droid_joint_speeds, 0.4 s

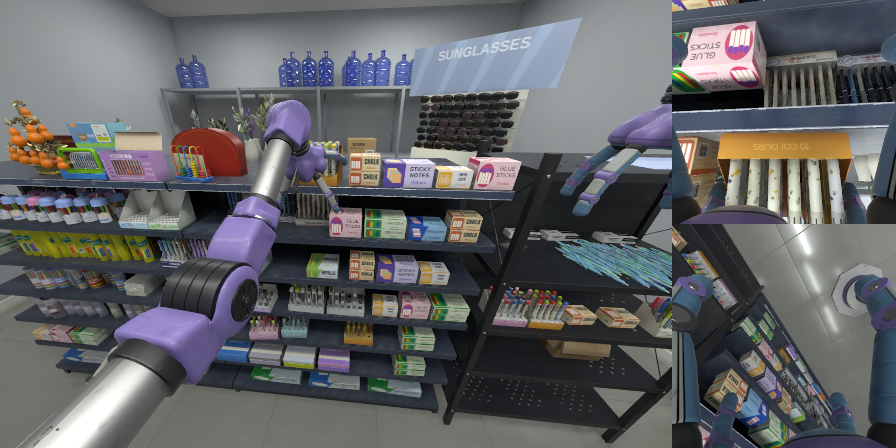R joints 1 131 71 -98 130 29, 433 -662 1404, 0 0 -100, 0 100 0, 195, tips 0 -110 179, 109 0 179, 0 109 179, -109 0 179. L joints 86 -22 42 31 -104 -13, 865 -65 1354, 63 -24 -74, -23 85 -48, 195, tips 0 129 166, 128 0 167, 0 -129 166, -129 0 166. Camera 111 -15 1562, 89 -15 -43, -16 -99 0

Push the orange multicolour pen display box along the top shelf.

[0.00, 0.00, 0.00, 0.00, 0.00, 0.00, 0.00, 0.000, 0.000, 0.000, 0.000, 0.000, 0.000, 0.000, 0.000, 0.000, 0.000, 0.000, 0.000, -0.40, 0.02, 0.67, 0.34, -0.46, -0.08, 0.00, 0.000, 0.000, 0.000, 0.000, 0.000, 0.000, 0.000, 0.000, 0.000, 0.000, 0.000, 0.000]
